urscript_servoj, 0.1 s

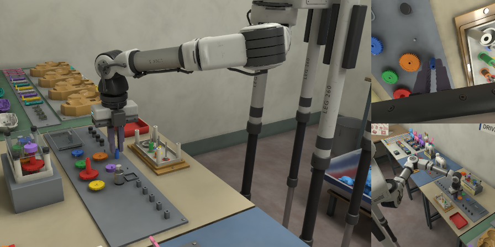R joints -48 97 101 106 86 78 39, 728 -35 32, 0 0 -100, -100 9 0, 11. Torso joints 619. Base. Camera 1036 792 457, -50 -78 -38, -85 53 3
servoj([-0.8323, 1.6929, 1.7604, 1.8447, 1.5017, 1.3559, 0.6723])
rq_move(230)
set_torso([0.619])
set_base([0.000, 0.000, 0.0000])

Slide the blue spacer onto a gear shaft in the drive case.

servoj([-0.8333, 1.6969, 1.7556, 1.8457, 1.4967, 1.3595, 0.6728])
rq_move(255)
